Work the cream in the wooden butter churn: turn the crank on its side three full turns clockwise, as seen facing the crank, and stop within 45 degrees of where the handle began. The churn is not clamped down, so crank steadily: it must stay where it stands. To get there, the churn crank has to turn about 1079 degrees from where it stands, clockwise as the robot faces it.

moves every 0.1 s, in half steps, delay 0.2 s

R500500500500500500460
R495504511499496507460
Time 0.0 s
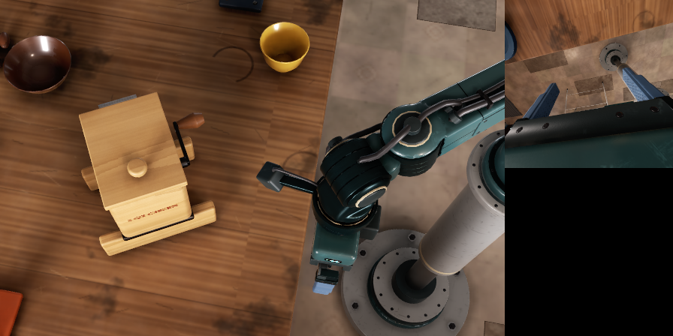C566 R532697311500600500518500598110

R485510530498492517460
R477516547498488526460
R473520557499486530460
R470522563499486530460
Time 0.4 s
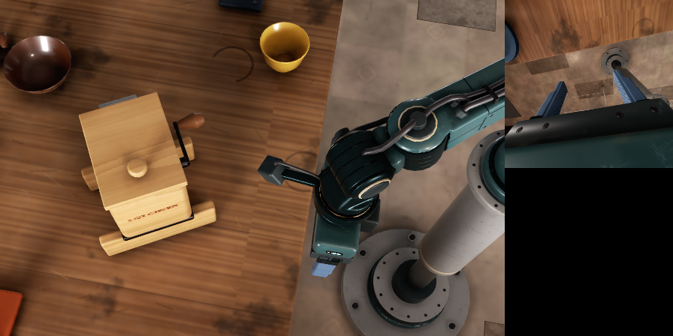C566 R529699317489599498513503599052

R466524570499486530460
R462528577496486530500
R460530583496484530500
R457534589498484531500
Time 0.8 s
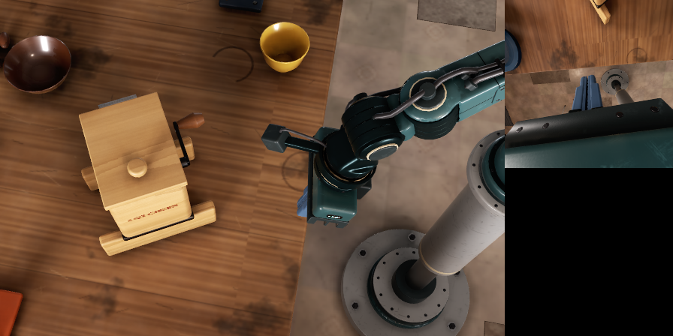C566 R524703329473596496504505600000

R453538593499486530500
R451540595499486530500
R447540596499486530500
R446540595498486531500
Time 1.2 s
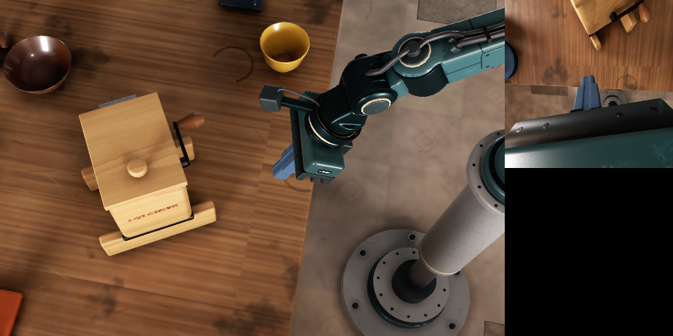C566 R515710346455589491493506600000

R446538589496486530500
R448536583496486530500
R452534576498486528500
R456532569499486530500
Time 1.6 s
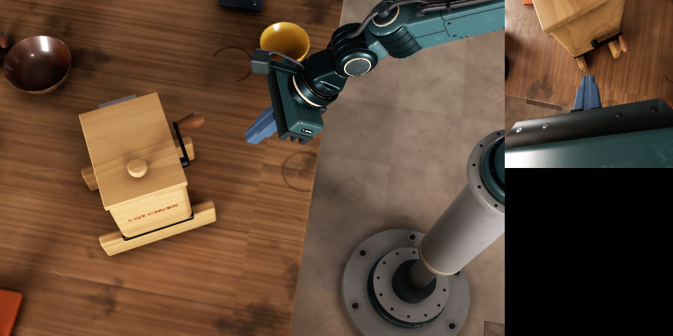C566 R505718363440579484482506598000

R458528562498486531500
R462524552498486531500
R466522548496486530500
R474516536498490523500
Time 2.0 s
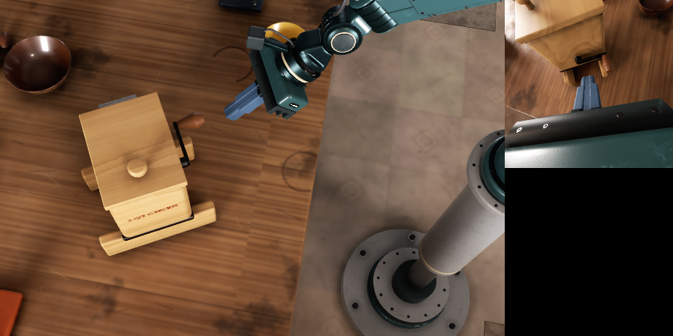C566 R497723375428565477472502596000

R486508520499494513500
hold
R500500500
hold
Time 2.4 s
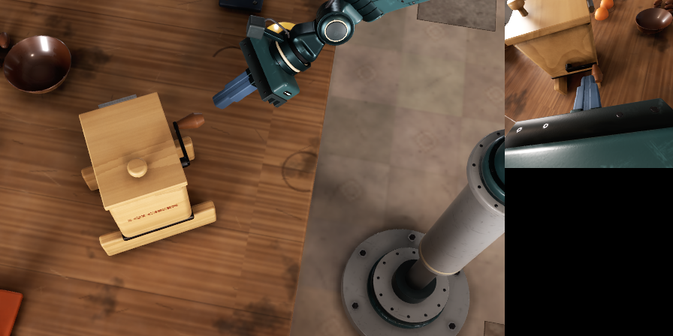C566 R494725379423557473467500594000

R493506502
R465524505
R439544511
R438558516
R459564514
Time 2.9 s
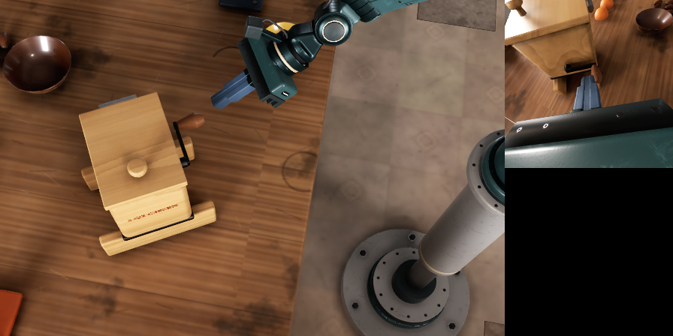C566 R488729380423557473467500594000

R480574509
R496586499
R507598479
R517600456
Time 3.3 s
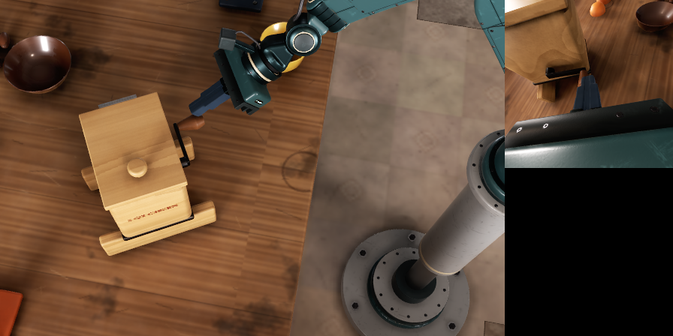C566 R483740382423557473467500594000

R528590427
R533566410
R538536393
R540504389
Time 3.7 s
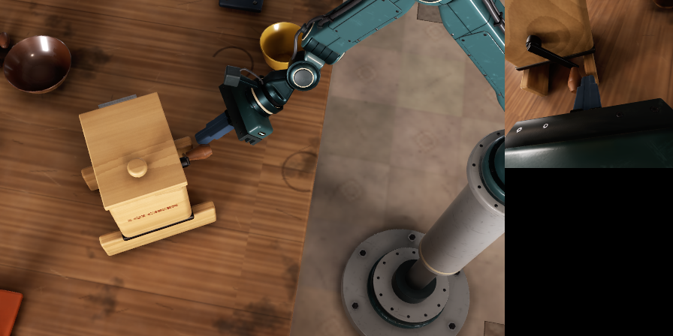C566 R486758373423557473467500594000

R540468392
R536440402
R526412423
R516394449
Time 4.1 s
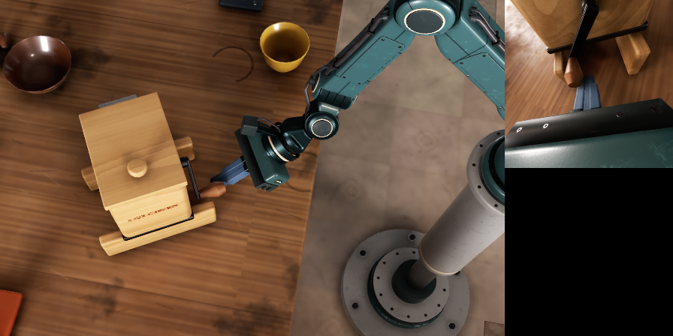C566 R493757353423557473467500594000

R504382482
R493380510
R480388544
R472404570
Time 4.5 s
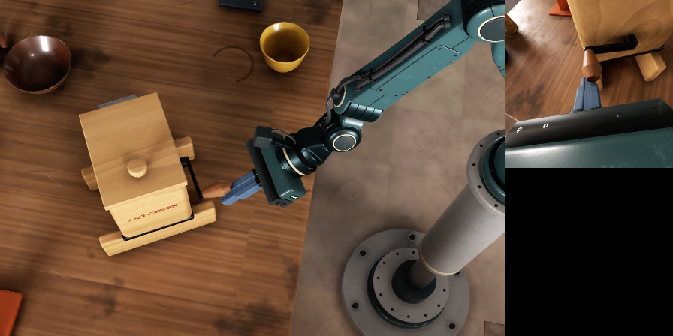C566 R497738345423558473467500594000

R464430596
R460460608
R459496616
R460528611
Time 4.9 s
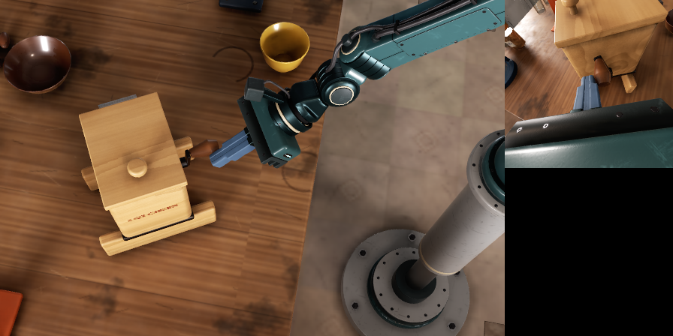C566 R491722358423558473467500594000

R466560597
R472586578
R481606549
R491616521
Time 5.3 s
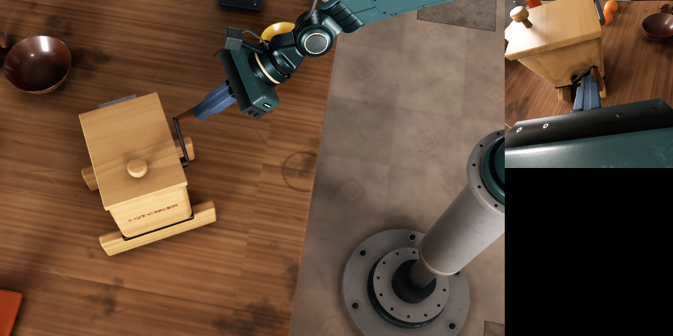C566 R485728378423558473467500594000

R504618487
R516610460
R527590429
R533568410
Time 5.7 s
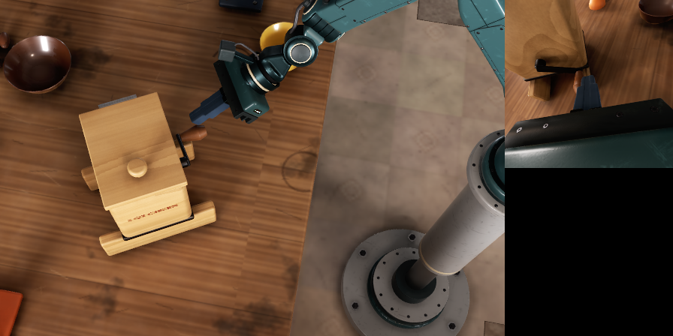C566 R484752379423557473467500594000

R538536393
R541506387
R540470392
R534442403
